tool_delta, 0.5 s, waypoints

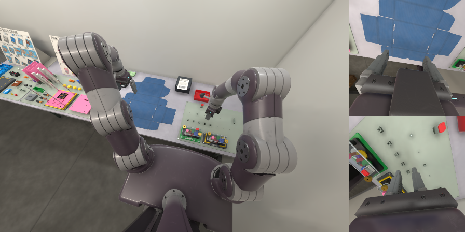R 225 657 376, 0 100 -2, 56 2 83, 29. L -288 538 495, 0 100 0, 97 0 -24, 94. Base. Camera 751, 0 87 50, 100 0 0

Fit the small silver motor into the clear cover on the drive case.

R575592519500501465500 L500500500 B500500500
